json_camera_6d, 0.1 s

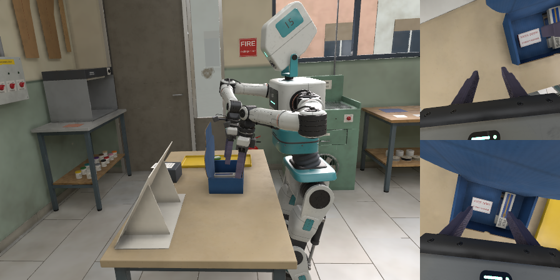R 85 91 1485, -12 95 27, 1 -27 96, 89. L 126 137 1277, -11 94 31, 26 -28 93, 60. Base. Camera 1427, -5 -96 -27
{"right": {"position": [0.085, 0.091, 1.485], "rotation": [-0.993, -0.117, -0.024, 0.009, -0.273, 0.962], "gripper": 0.089}, "left": {"position": [0.126, 0.137, 1.277], "rotation": [-0.960, -0.185, 0.210, 0.256, -0.276, 0.926], "gripper": 0.060}, "base": [0.000, 0.000, 0.000]}

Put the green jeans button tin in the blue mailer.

{"right": {"position": [0.087, 0.070, 1.548], "rotation": [-0.978, -0.048, -0.205, -0.186, -0.258, 0.948], "gripper": 0.086}, "left": {"position": [0.126, 0.136, 1.277], "rotation": [-0.960, -0.185, 0.211, 0.256, -0.274, 0.927], "gripper": 0.060}, "base": [0.000, 0.000, 0.000]}
